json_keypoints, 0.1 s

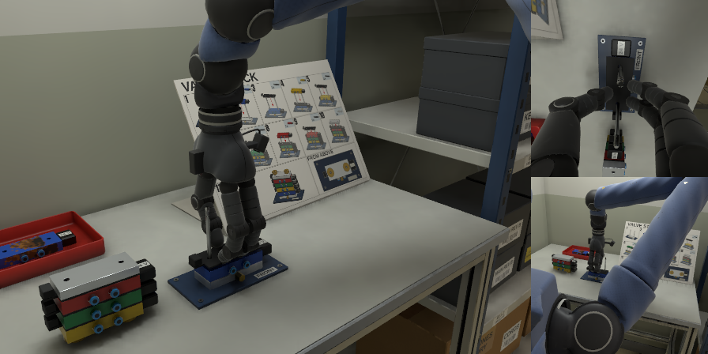R 636 -135 66, 1 0 -100, -99 17 -1, 22, tips 0 -22 176, 15 22 178, -15 23 177. Base. Camera 152 331 427, 61 -71 -36, -76 -65 0
{"arm": {"points": [635.5, -134.4, 185.6, 656.8, -138.5, 65.7, 615.5, -131.3, 65.5], "thumb": [0.0, -22.0, 175.8], "index": [15.2, 22.4, 178.0], "middle": [-15.2, 22.7, 177.5]}, "base": [0.0, 0.0, 0.000]}

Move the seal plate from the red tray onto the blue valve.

{"arm": {"points": [634.9, -134.1, 180.0, 649.2, -136.7, 60.1, 622.5, -132.0, 59.9], "thumb": [0.0, -12.6, 172.6], "index": [15.2, 14.5, 175.6], "middle": [-15.2, 15.6, 175.2]}}
